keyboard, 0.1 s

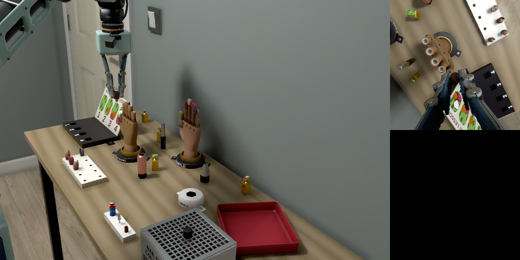R -235 363 1120, 0 100 0, -94 0 -35, 15. Base. Camera 575, 1 40 92, 100 -3 0

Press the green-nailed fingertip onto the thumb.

> d3 f12 w3 q4 x15
